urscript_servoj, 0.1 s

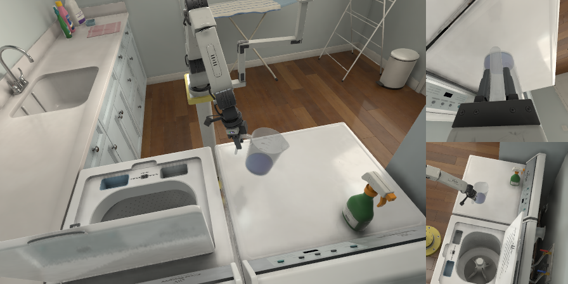R joints -6 26 100 14 49 -68, 583 85 152, 9 19 -98, -91 41 0, 22. Camera 1185 -43 773, -71 4 -70, 15 98 -10
servoj([-0.1077, 0.4545, 1.7456, 0.2376, 0.8478, -1.1858])
rq_move(173)

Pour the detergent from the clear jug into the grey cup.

servoj([-0.0010, 0.4160, 1.7794, 0.1922, 0.8932, -1.2909])
rq_move(255)
